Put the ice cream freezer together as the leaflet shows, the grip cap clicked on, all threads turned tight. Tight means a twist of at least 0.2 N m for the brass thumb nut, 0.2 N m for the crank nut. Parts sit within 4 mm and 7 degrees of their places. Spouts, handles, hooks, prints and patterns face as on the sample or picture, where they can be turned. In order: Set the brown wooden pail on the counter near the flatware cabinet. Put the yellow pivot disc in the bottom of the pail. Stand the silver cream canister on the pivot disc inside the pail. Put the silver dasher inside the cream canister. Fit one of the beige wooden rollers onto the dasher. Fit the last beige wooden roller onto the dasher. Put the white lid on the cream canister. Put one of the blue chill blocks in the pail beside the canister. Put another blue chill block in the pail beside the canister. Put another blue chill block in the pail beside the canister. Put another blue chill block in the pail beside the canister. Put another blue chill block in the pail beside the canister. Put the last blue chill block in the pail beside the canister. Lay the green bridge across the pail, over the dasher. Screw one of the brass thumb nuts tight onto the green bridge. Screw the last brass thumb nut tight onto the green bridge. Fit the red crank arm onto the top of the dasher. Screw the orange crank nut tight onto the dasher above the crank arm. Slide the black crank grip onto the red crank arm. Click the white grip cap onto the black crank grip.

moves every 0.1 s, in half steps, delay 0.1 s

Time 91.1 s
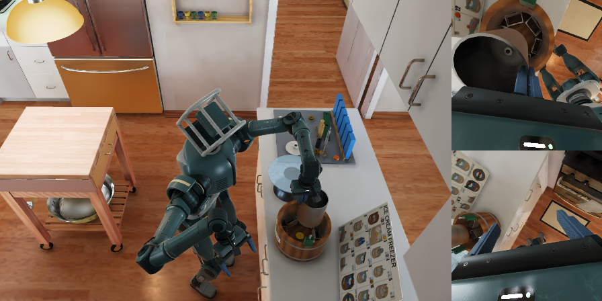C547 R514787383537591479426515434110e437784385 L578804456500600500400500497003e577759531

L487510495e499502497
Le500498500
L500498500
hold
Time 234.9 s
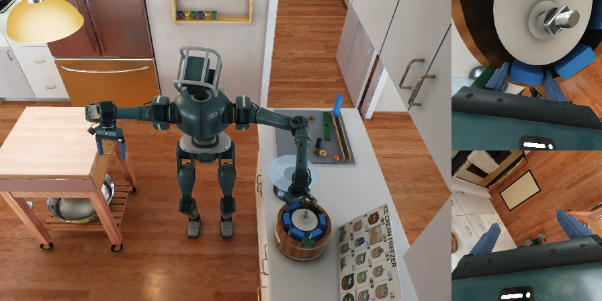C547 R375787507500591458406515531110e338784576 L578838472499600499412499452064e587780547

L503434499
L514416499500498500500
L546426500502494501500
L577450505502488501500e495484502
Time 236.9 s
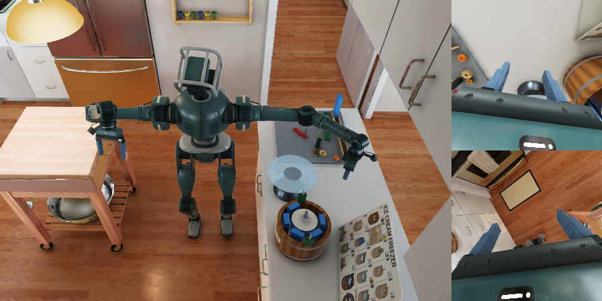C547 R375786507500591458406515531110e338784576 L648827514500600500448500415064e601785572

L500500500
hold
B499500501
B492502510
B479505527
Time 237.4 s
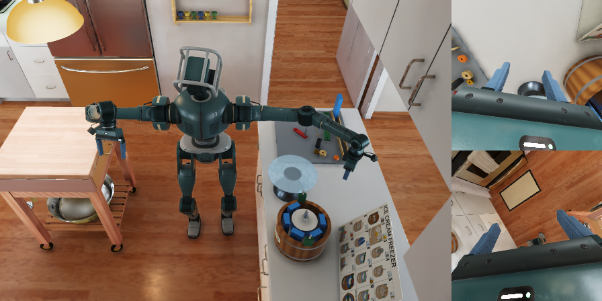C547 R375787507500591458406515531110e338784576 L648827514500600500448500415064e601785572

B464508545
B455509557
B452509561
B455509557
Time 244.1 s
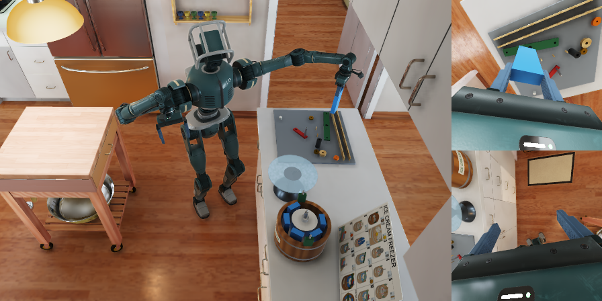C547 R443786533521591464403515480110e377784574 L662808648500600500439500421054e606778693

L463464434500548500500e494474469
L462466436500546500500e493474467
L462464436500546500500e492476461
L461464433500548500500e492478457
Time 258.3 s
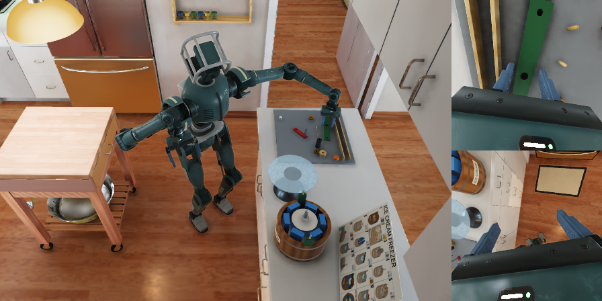C547 R459787500527591468408515464110e387784529 L658869643497599485401500517048e595798687

L502516501
L501506503
L500500500
L500500500500500500483
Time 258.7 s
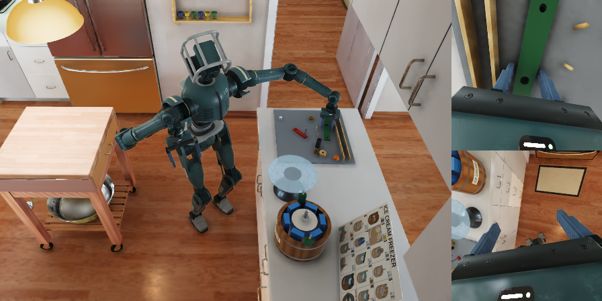C547 R459787500527591468408515464110e387783529 L658873643497599485402500517048e596799686

hold
hold
hold
hold
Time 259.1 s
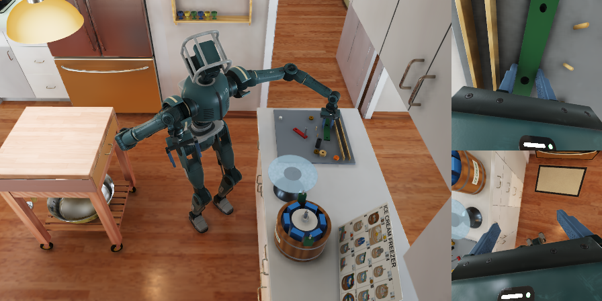C547 R459787500527591468408515464110e387783529 L658873643497599485401500517036e596799686

hold
L500500500500500500494
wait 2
L498486495
L495470488500496500500
L491446470500490500500
L486426454500486500500
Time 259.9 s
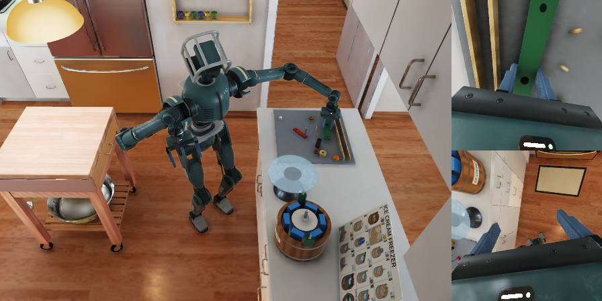C547 R459787500527591468408515464110e387783529 L657869642497599485401500515036e595798687

L485418440500484500500
L483420436500482500500e503470481
L480424432500480500500
L479422429500478500500
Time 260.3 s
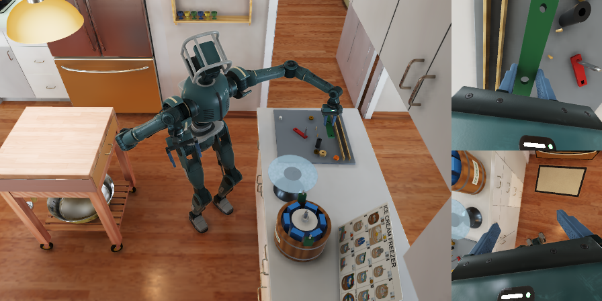C547 R459787500527591468408515464110e387784529 L654853629500599485400500502036e596793685

L478424427502478501500
L478426427502478501500
L479426425500478500500
L479426425500478500500
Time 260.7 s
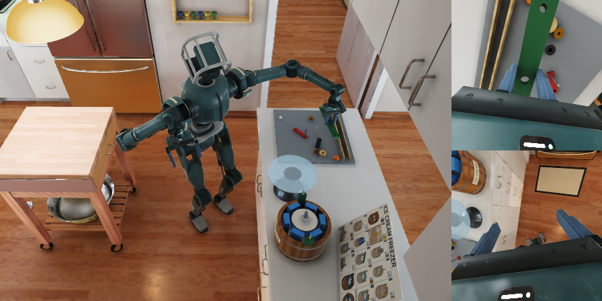C547 R459786500527591468408515464110e387784529 L649837614501599487401499486036e597787677

L478428427500480500500e500462445
L478428427501478498500e496460441
L478430427501478498500e491462436
L478434424500478500500e488466430
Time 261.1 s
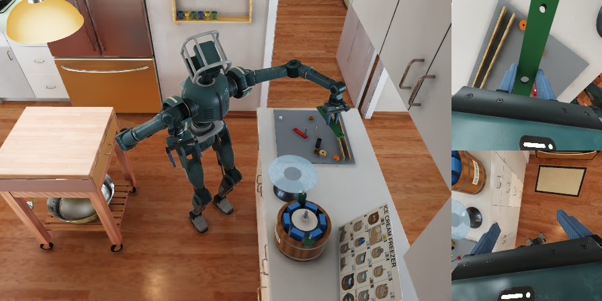C547 R459787500527591468408515464110e387783529 L644822598504599488405500469036e597779665

L479434422498478499500e483466427
L480446432498480499500
L484462446498484499500
L490482465500490500500
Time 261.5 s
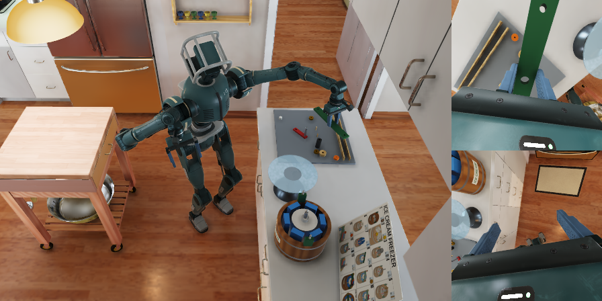C547 R459787499527591468408515464110e387784529 L640809582506599487411500455036e593772650

L495496484
L498498495500498500500
hold
L499498502
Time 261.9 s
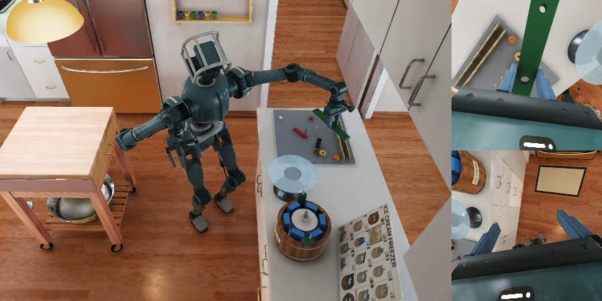C547 R459787500527591468408515464110e387784529 L639808579507599488413500452036e592771645

B501500499
B505498492
B512494480
B521489465
B529485451
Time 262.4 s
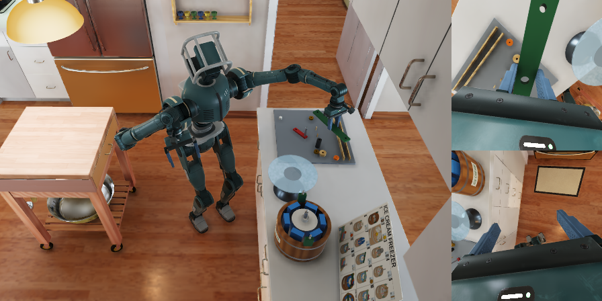C547 R456786498526591467407514466110e385784529 L638808573506599487411500454036e593771639

B536481440
B540479433
B542477428
B543476426
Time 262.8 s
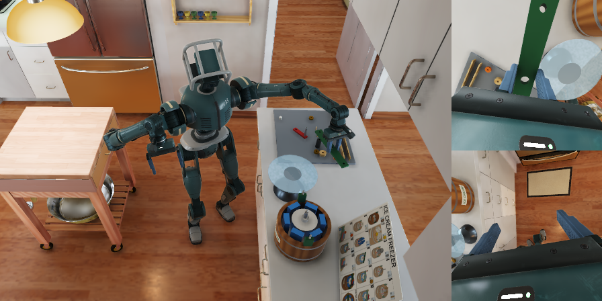C547 R436786486520591463403515483110e371784529 L628808529504599487405500470036e594771602

B542477428
B540479433
B535482441
B529485450
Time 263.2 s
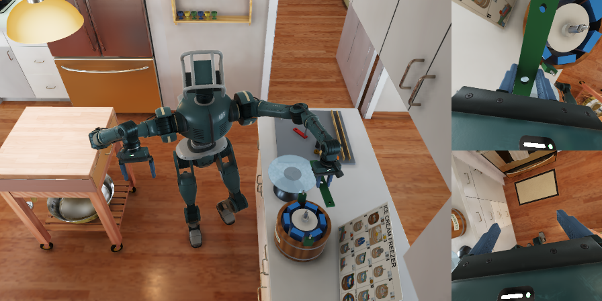C547 R408787475512591460401515504110e354784532 L604808477501599486400500491036e588771556

B520489464
B512493479
hold
hold
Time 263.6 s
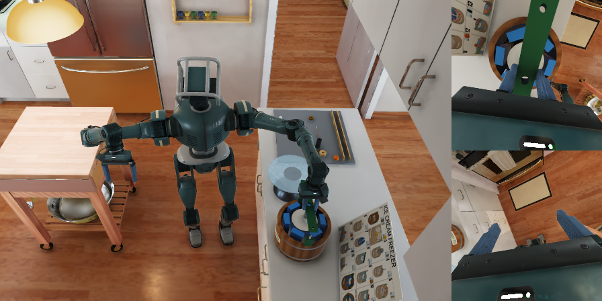C547 R392787473507591459402515515110e344784535 L587808452500599486400500502036e580771532

hold
hold
hold
hold
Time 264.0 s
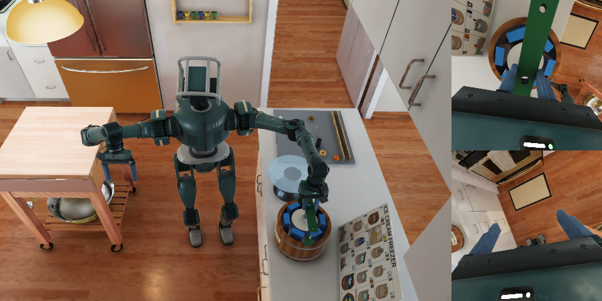C547 R392786473507591459402515515110e344784535 L588808452499599486400500502036e580771533

hold
L500496500
L499498497
L499510497
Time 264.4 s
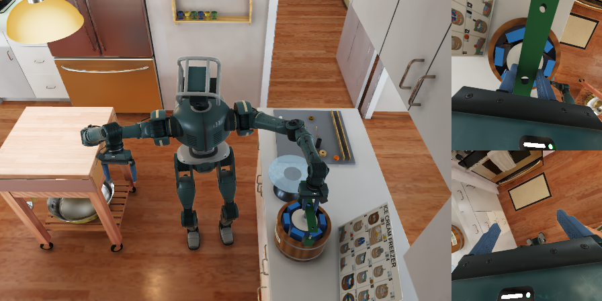C547 R392786473507591459402515515110e344784535 L588808452500599486400500502036e580771532

L499520497499500502500
L501514498
L500504500
hold
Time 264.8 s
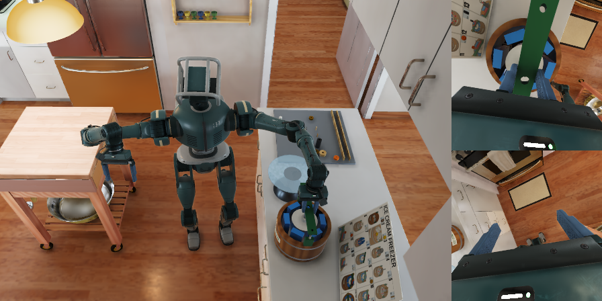C547 R392787473507591459402515515110e344784535 L588811451499599486400499502036e580773532

hold
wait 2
L501496503
hold
hold
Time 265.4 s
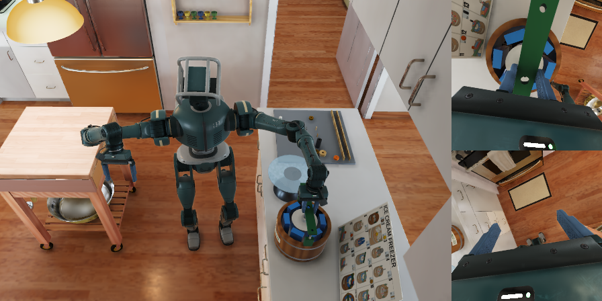C547 R392787473507591459402515515110e344784535 L587811451499599486400499502036e581773532

hold
L499506502
L497514501499500497500
L497518501
L498518499
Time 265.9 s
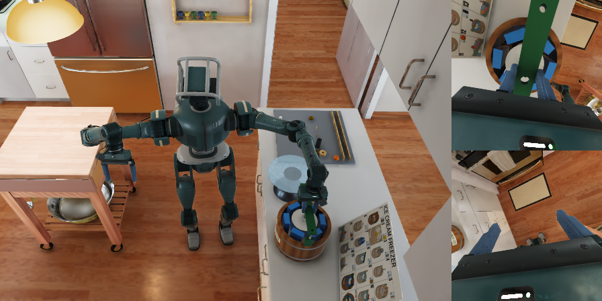C547 R392787473507591459402515515110e344784535 L587813451500599485400500502036e581773533

L500518500
L499518502
L499516502
L499516502501502498500
